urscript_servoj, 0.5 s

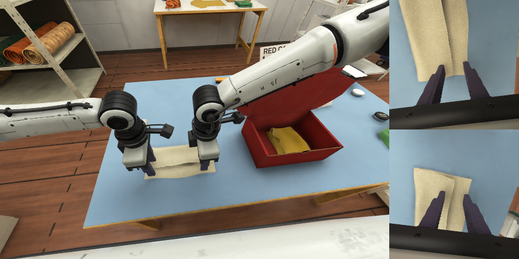R joints 110 17 -122 114 -81 59 -3, 361 -58 33, 0 0 -100, -100 -3 0, 39. L joints 81 37 -92 121 81 -87 -4, 360 118 35, 0 0 -100, -100 -4 0, 40. Torso joints 325. Base. Head -6 52. Camera 145 -7 488, 62 -6 -78, -10 -100 0
servoj([1.9213, 0.2963, -2.1327, 1.9857, -1.4121, 1.0357, -0.0559]) # right
rq_move(176) # right
servoj([1.4223, 0.6536, -1.6059, 2.1034, 1.4050, -1.5209, -0.0772]) # left
rq_move(176) # left
set_torso([0.325])
set_base([0.000, 0.000, 0.0000])
set_head([-0.0985, 0.9021])

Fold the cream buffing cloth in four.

servoj([1.9319, 0.3311, -2.1107, 2.0152, -1.4100, 1.0553, -0.2296]) # right
rq_move(170) # right
servoj([1.4274, 0.6669, -1.5812, 2.1227, 1.4223, -1.5436, 0.0918]) # left
rq_move(170) # left
set_base([0.000, 0.000, 0.0002])
